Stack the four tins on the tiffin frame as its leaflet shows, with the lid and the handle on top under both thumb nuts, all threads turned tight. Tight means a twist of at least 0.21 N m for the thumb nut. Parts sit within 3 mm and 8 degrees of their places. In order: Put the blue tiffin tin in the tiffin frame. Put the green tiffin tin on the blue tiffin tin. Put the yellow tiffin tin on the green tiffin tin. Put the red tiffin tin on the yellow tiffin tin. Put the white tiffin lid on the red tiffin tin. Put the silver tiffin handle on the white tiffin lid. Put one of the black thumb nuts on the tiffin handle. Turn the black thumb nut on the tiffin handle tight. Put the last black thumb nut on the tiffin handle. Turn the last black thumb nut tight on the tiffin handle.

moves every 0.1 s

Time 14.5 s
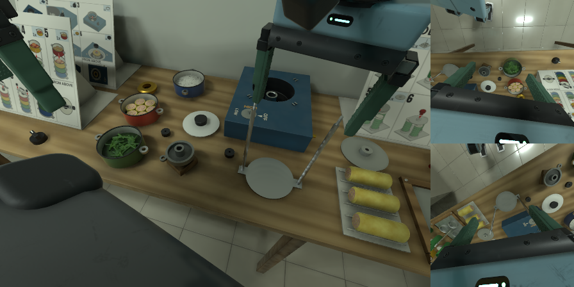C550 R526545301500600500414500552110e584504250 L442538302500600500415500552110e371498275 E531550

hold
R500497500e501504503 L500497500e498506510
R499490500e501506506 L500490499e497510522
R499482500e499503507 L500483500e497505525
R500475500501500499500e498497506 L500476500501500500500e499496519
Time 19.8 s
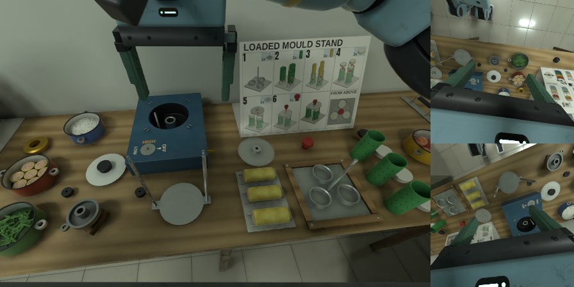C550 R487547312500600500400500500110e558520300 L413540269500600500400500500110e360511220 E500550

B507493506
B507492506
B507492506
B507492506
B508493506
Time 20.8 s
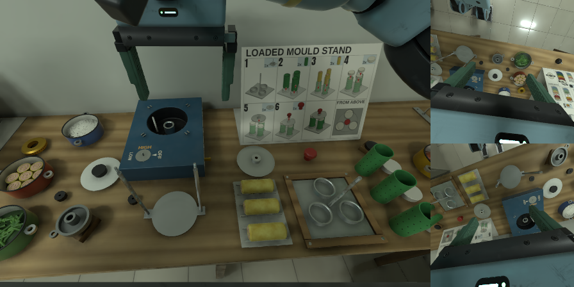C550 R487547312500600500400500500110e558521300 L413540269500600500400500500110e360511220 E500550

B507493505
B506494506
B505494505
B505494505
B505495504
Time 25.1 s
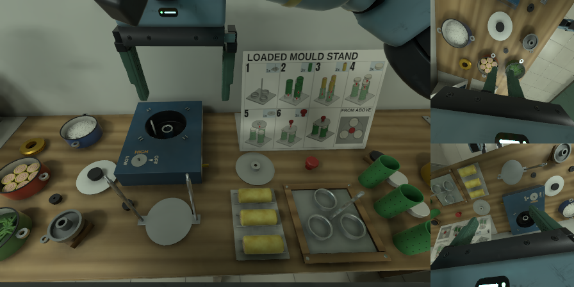C550 R487547312500600500400500500110e558520300 L392565317500600500529500404022e372496242 E500550

L479522547502448501500
L480523548502448501500e518507544
L480524548502447500500e513518545
L480524548502447500500e510528544
L480523548501448500500e512534544
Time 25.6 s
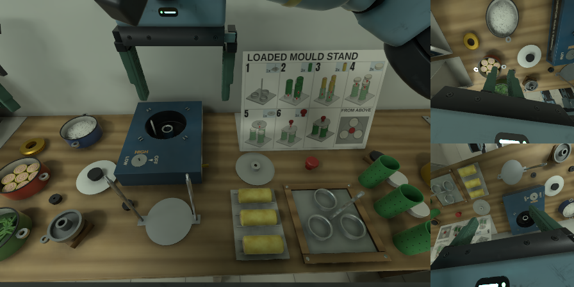C550 R487547312500600500400500500110e558520300 L381578343500600499596500471022e380502265 E500550

L481524546501449500500e515538544
L483524542502454501500e516540539
L486527535502461501500e518540535
L490532525501473500500
L494536515501484500500
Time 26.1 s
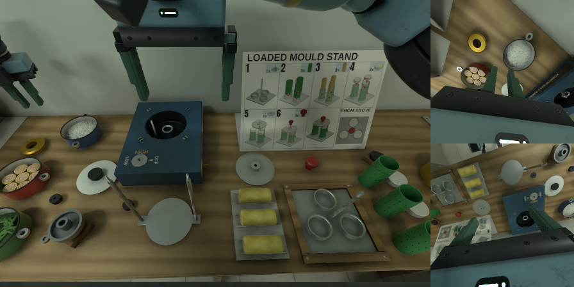C550 R487547312500600500400500500110e558521300 L373594361500600499592500540022e390523286 E500550

L498539507501493500500
L499536503
L500528501
L500519501
L500509501
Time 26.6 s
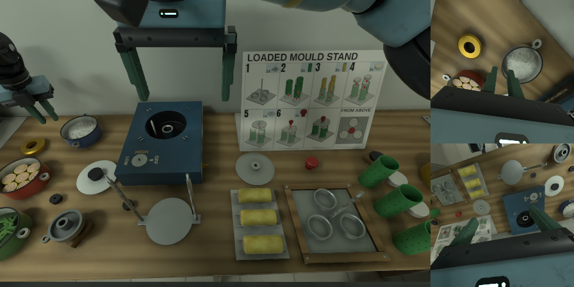C550 R487547312500600500400500500110e559521300 L373609362501600500590500543022e391534290 E500550

L500503500
hold
hold
L501505499
L501511499
L501518499500499501500
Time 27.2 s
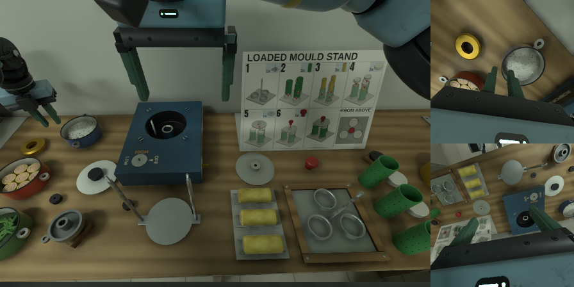C550 R487547312500600500400500500110e558521300 L373612362500600500590500543022e391535290 E500550

L501523499
L501525499
L501523500
L501516501
L500509500
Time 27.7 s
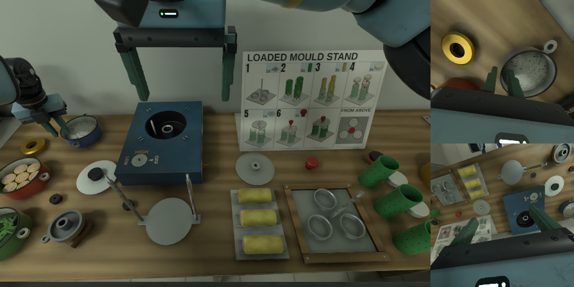C550 R487547312500600500400500500110e559521300 L374623362500600500590500544022e393542291 E500550

L500504500
hold
L500500500
hold
L499500500500500500478
hold
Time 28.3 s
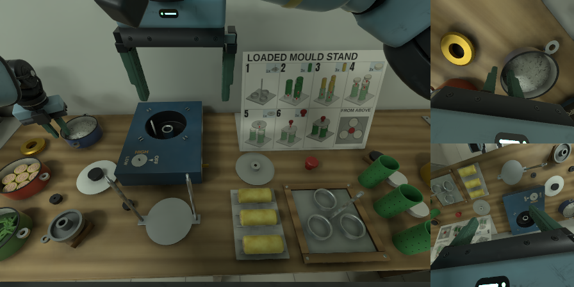C550 R487547312500600500400500500110e559521300 L374624362500600500590500544015e393542291 E500550

hold
hold
hold
hold
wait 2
R510503499e512496499 L500495499
